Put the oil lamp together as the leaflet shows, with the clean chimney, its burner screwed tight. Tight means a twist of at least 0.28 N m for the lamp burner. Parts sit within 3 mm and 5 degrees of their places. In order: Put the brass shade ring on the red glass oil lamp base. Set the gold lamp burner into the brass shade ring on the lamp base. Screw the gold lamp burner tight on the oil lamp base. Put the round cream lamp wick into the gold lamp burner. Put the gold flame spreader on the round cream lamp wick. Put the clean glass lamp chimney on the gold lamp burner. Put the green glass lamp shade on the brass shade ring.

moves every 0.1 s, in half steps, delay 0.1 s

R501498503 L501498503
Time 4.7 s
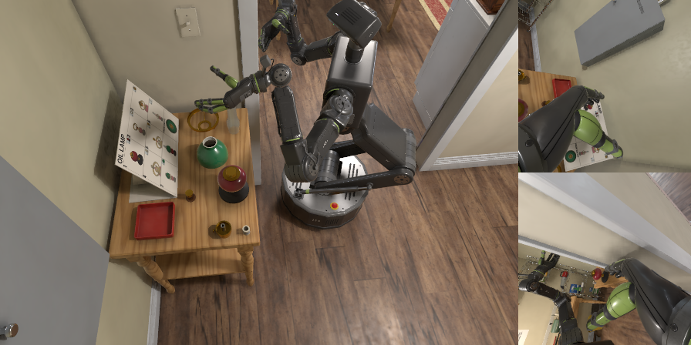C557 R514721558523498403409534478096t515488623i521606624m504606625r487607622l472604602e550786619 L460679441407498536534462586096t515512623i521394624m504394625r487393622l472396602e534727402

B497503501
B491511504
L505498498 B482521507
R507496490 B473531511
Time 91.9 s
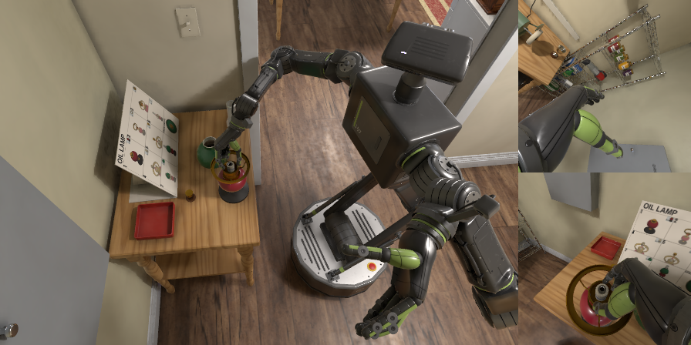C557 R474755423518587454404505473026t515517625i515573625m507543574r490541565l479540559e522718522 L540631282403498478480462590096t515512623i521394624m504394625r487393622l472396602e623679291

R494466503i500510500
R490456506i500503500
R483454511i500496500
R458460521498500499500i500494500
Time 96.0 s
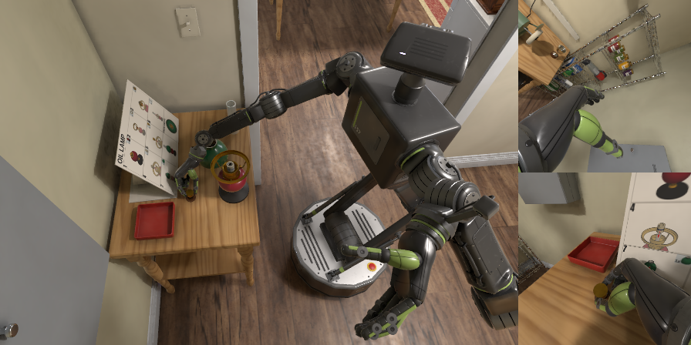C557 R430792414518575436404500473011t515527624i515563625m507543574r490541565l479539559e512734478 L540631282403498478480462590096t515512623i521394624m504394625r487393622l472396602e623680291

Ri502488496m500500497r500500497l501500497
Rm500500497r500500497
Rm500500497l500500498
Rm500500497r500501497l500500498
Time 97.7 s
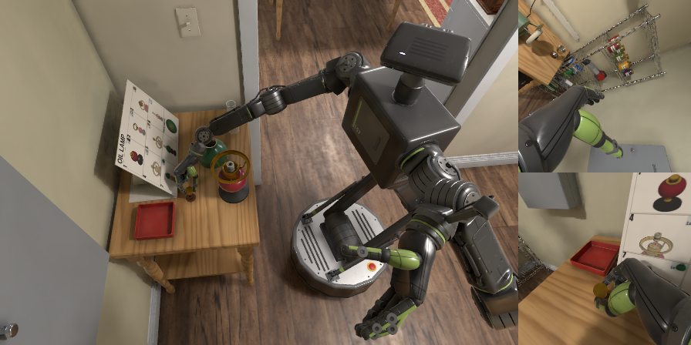C557 R431785414518575436404500473011t517528624i515562625m507545562r489543556l478542551e512734483 L540631282403498478480462590096t515512623i521394624m504394625r487393622l472396602e623680291

R511416501e494470551
R519402503e495466556
R528400503498500499500e500464556
R539400507
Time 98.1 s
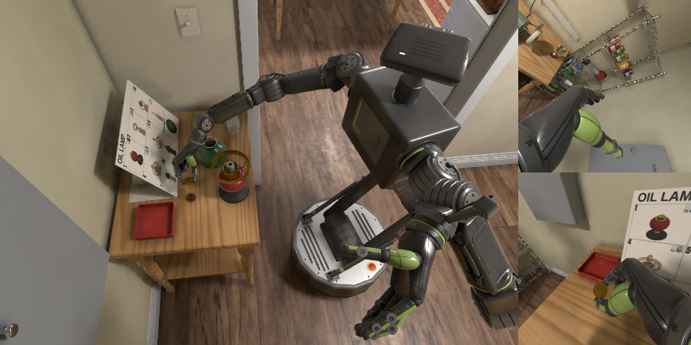C557 R434767414518575436404500473011t516527624i516562625m507545562r489543556l478542551e511728494 L540631282403498478480462590096t515512623i521394624m504394625r487393622l472396602e623680291

R550404508
R561414512
R573422516
R583438519
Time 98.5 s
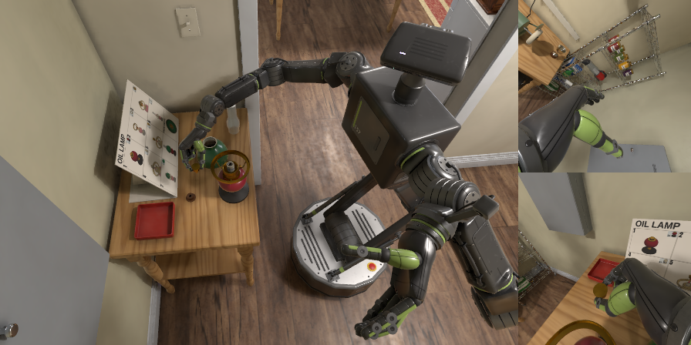C557 R448745417518575436404500473011t516527624i516562625m507545562r489543556l478542551e515719511 L540631282403498478480462590096t515512623i521394624m504394625r487393622l472396602e623680291

R592452523
R593472526
R584494524
R567510519
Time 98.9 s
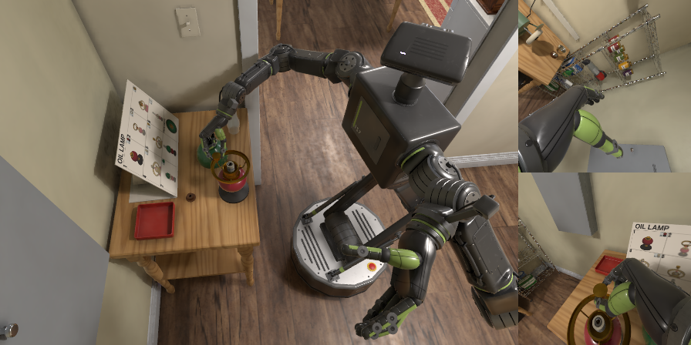C557 R467739422518574436404500473011t516527624i516562625m507545562r489543556l478542551e523715524 L540631282403498478480462590096t515512623i521394624m504394625r487393622l472396602e623680291

R544520514
R523518508
R510508503t499511497
hold
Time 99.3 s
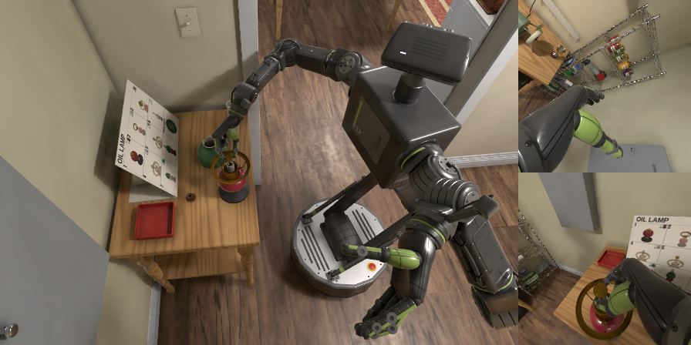C557 R473743424519574435404501473011t516527624i516562625m507545562r489543556l478542551e526714528 L540631282403498478480462590096t515512623i521394624m504394625r487393622l472396602e623680291

hold
hold
hold
hold
Re497494501
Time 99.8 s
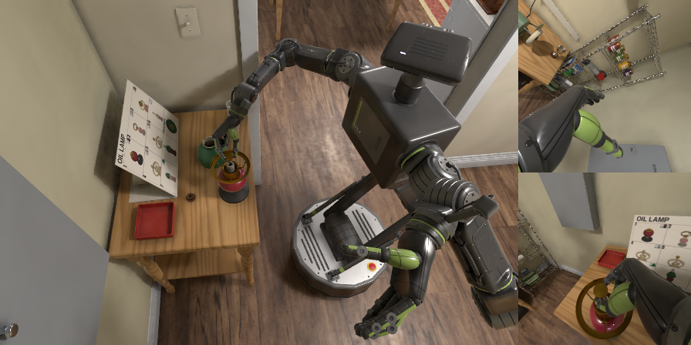C557 R473743424519574436404501473011t515527624i516562625m507545562r489543556l478542551e526714528 L540631282403498478480462590096t515512623i521394624m504394625r487393622l472396602e623680291

R500500500
hold
hold
hold
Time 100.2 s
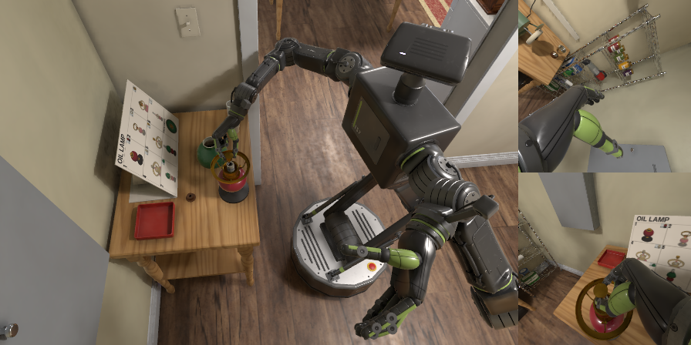C557 R473743423519574436404501473011t515527624i516562625m507545562r489543556l478542551e526714528 L540631282403498478480462590096t515512623i521394624m504394625r487393622l472396602e623680291

R502502501503500499500
R502506501505500498500
R502510501
R502514501t502511497i502489497
R501516503
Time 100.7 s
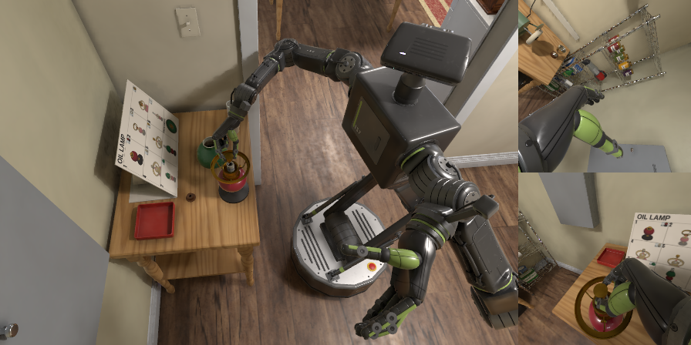C557 R473744423519575437404502473011t515527624i516562625m507545562r489543556l478542551e526714527 L540631282403498478480462590096t515512623i521394624m504394625r487393622l472396602e623680291

R501516503
hold
hold
R502498501
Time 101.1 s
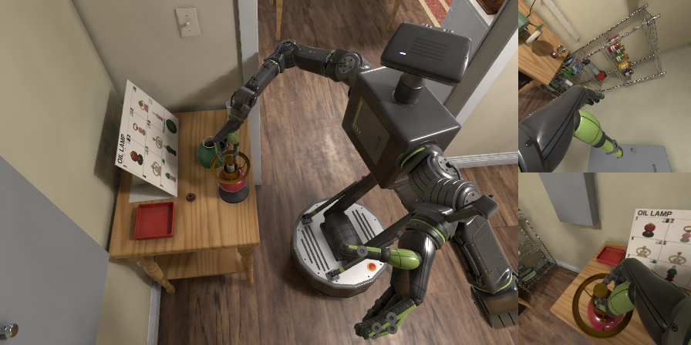C557 R473748424520575437404502473011t516528624i516562626m507545562r489543556l478542551e526715527 L540631282403498478480462590096t515512623i521394624m504394625r487393622l472396602e623680291

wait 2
R502510501
R501522503t501508498i501491497
R501518503t500503499i500497499
Rt500499500i500501500
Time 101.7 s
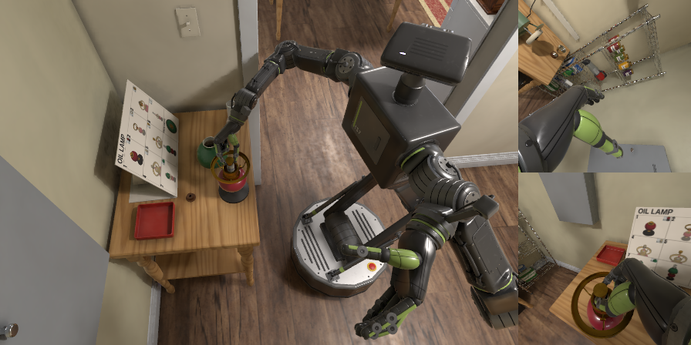C557 R473750423519575437404502473011t516528624i516562626m507545562r489543556l478542551e526716527 L540631282403498478480462590096t515512623i521394624m504394625r487393622l472396602e623680291

Rt500497500i500503500
Rt500495500i500505500
Rt499486500i500516499m500499505r500498504l500499503
Rt499491500i499513500m500499506r500499504
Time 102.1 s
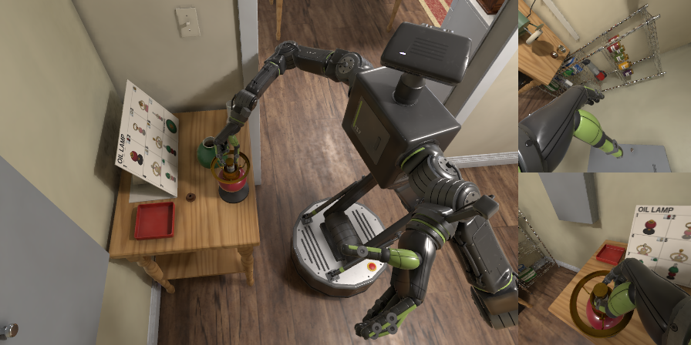C557 R473751424519575437404502473016t516525624i516565625m507545562r489543556l478542551e527717527 L540631282403498478480462590096t515512623i521394624m504394625r487393622l472396602e623680291

Rm499501507r500498507l501498506
Rm499500506l501499503
Rm499500505r500500504
Rm500499504r500500502l500500502
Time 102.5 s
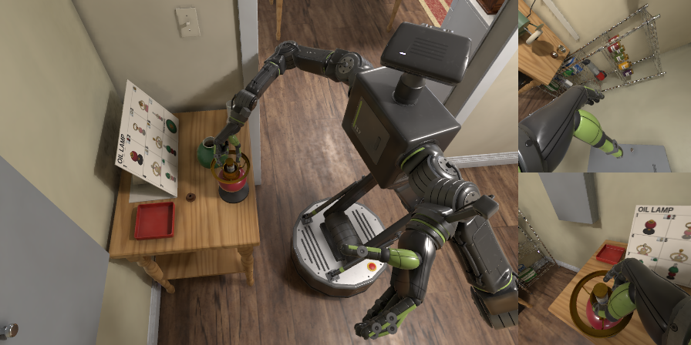C557 R473751424519575437404502473031t515515624i515578625m506544570r490540563l478539556e527717527 L540631282403498478480462590096t515512623i521394624m504394625r487393622l472396602e623680291

Rr500500502
hold
Rr500500501l501500502
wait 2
Re506516497
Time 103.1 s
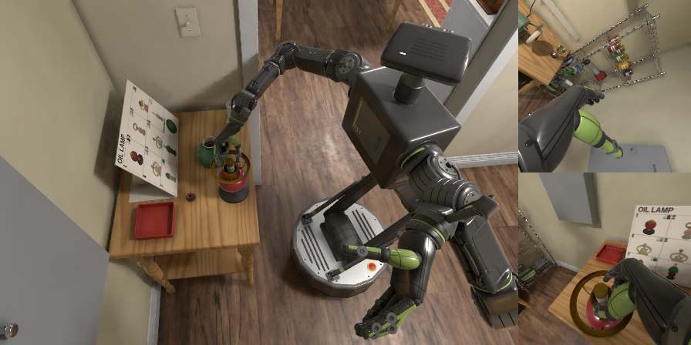C557 R473751424519575437404502473031t515515624i515578625m506543574r490540566l479539559e527717527 L540631282403498478480462590096t515512623i521394624m504394625r487393622l472396602e623680291

Re511534492
R504500502e514542487
Re516546483
R502498501e516550479
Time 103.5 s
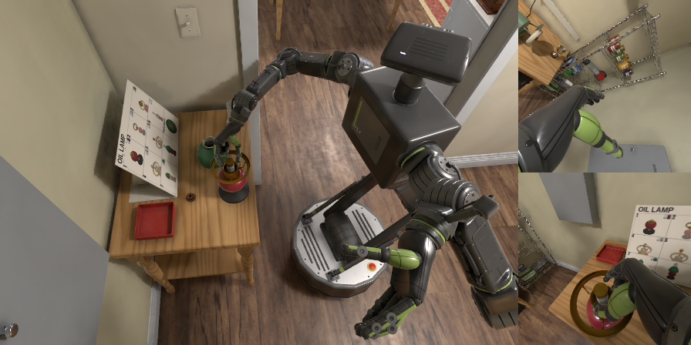C557 R473751424519575437404502473031t515515624i515578625m506543574r490541566l479539559e528722525 L540631282403498478480462590096t515512623i521394624m504394625r487393622l472396602e623680291

Re517552477
Re517552473
Re517552468
hold
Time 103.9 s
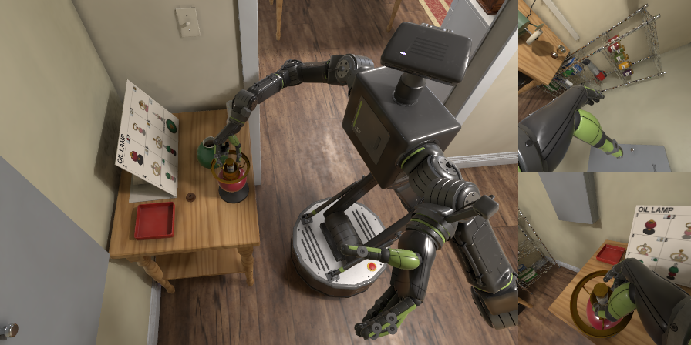C557 R473751424519575437404502473031t515515624i515578625m506543574r490541566l479539559e532733521 L540631282403498478480462590096t515512623i521394624m504394625r487393622l472396602e623680291

Re505512491
R502498501
hold
hold
